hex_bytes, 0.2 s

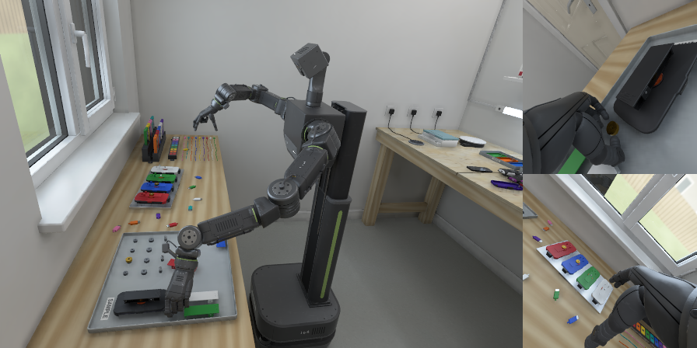R -235 442 1448, 0 100 1, -98 0 -19, 81, tips 13 -11 103, 20 90 104, 5 89 105, -8 34 55, -18 33 50. L -182 718 623, 0 100 -1, 16 1 99, 19, tips 14 -18 91, 14 -61 92, 5 -37 62, -8 -34 56, -18 -33 50. Base. Camera 1525, 3 42 91, 100 -8 0

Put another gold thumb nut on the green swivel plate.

800800800800800800018800800800800800800800800800800800800800800800805800819800800800C63800800800800800800800800800800800800800800800800800800
